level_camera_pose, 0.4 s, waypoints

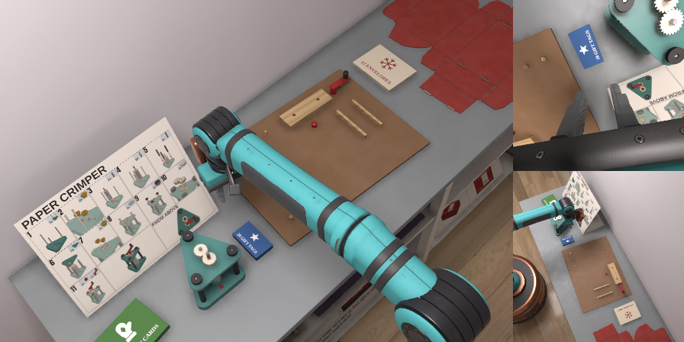R -145 1205 780, 0 100 -1, -86 0 -52, 32. Camera 1403, -6 82 57, 100 7 0
R464801445500600499414500448032

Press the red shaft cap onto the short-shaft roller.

R485814478500600500414500448032
